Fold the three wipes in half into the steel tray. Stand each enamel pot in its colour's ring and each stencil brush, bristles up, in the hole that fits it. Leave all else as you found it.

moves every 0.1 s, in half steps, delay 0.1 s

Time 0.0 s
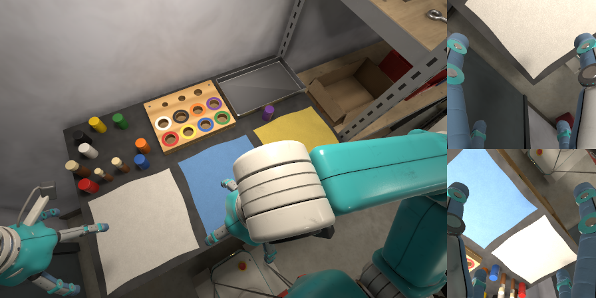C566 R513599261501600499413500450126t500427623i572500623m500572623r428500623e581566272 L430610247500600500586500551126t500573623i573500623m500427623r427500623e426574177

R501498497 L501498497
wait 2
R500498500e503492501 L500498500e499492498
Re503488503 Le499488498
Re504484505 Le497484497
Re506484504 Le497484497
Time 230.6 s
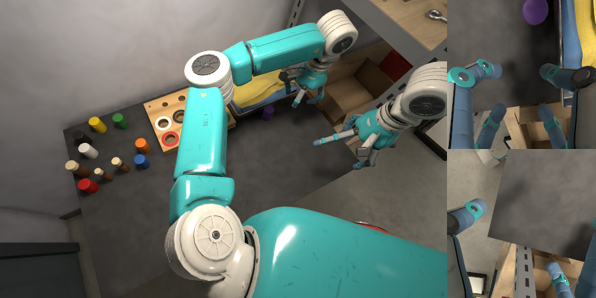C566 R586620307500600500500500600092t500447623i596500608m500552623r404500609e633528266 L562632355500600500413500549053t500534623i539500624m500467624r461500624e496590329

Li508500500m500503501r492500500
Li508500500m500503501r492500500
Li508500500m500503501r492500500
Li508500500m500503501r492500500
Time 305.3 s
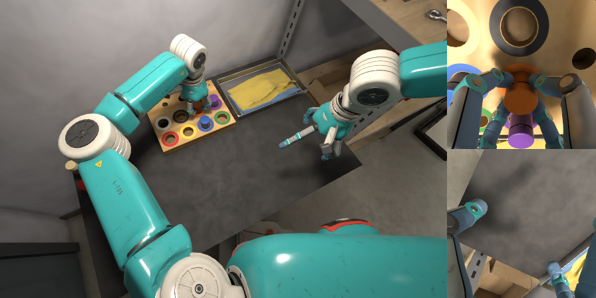C566 R563620312500600500472500596092t500447623i596500608m500552623r404500609e619528286 L481649354500600501405500532026t500519623i521500623m500480623r481500623e443595293

Li486503494r514503494
Li486503494r514503494
L499496498i486503494r513503494
Li486503494r513503494
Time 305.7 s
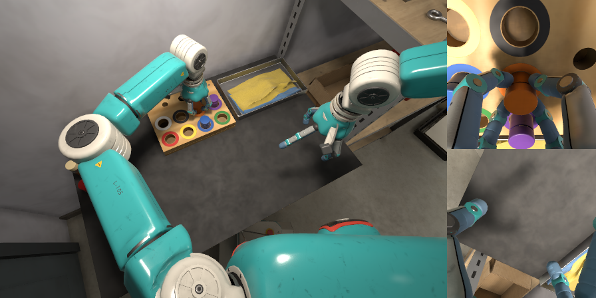C566 R563620312500600500472500596092t500447623i596500608m500552623r404500609e619528286 L481649354500600501405500532026t500519623i521500623m500480622r481500623e443595293

Li486503494r513503494
Li486503494r513503494
Li486503494r513503494
Li486503494r513503494
L499498498t500494498i492502497m500506498r508502497
Lt500499500i499500500m500501500r501500500
Lt500501500i501500500m500499500r499500500
Lt500503500i503500500m500497500r497500500
Lt500504500i504500500m500496500r497500500
Lt500507500i507500500m500493500r492500500
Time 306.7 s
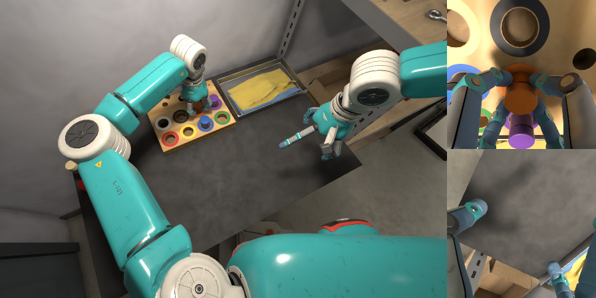C566 R563620312500600500472500596092t500447623i596500608m500552623r404500609e619528286 L481649354500600501405500532031t500522624i523500623m500477623r478500623e442595292

Lt500508500i508500500m500492500r491500500
Lm500494500
hold
hold
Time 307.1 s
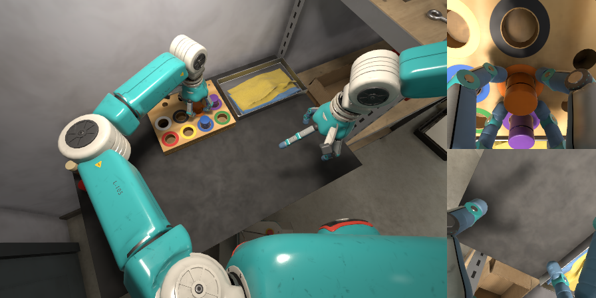C566 R563620312500600500472500596092t500447623i596500608m500552623r404500609e619528286 L481649354500600501405500532047t500530624i531500623m500469623r470500623e442595292

hold
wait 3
L500484500
L500470500
L499456498
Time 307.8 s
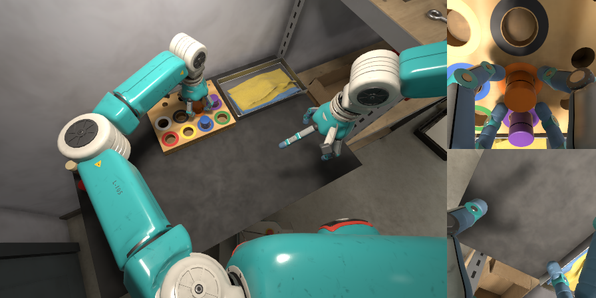C566 R563620312500600500472500596092t500447623i596500608m500552623r404500609e619528286 L481646354500600501405500532048t500531624i531500623m500469623r469500623e442594293

L496450495
L476452492500502500500
L451462488
L438478487
